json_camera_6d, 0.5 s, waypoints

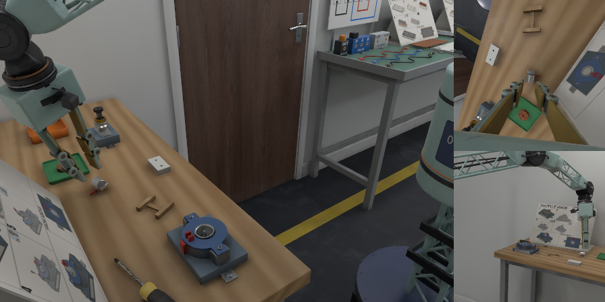R -333 35 809, 12 71 69, -55 63 -55, 34. Base. Camera 487, -2 -87 -49
{"arm": {"position": [-0.333, 0.035, 0.809], "rotation": [0.827, 0.314, -0.467, -0.550, 0.625, -0.554], "gripper": 0.034}, "base": [0.000, 0.000, 0.000]}

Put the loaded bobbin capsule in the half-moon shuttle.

{"arm": {"position": [-0.293, 0.068, 0.804], "rotation": [0.791, 0.343, -0.506, -0.599, 0.606, -0.524], "gripper": 0.034}, "base": [0.000, 0.000, 0.000]}
